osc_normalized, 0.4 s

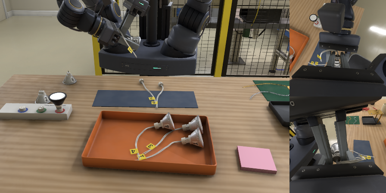R 435 11 148, -36 79 -50, 91 40 -3, 48. L 450 -22 192, 24 -42 -87, -90 -44 -3, 16. Camera 1336 219 450, -86 -16 -48, -18 98 0

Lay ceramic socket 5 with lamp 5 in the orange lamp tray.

[-0.004, 0.006, 0.019, 0.000, 0.000, 0.000, 0.29, 0.003, -0.011, -0.025, 0.001, -0.006, -0.001, 1.00]
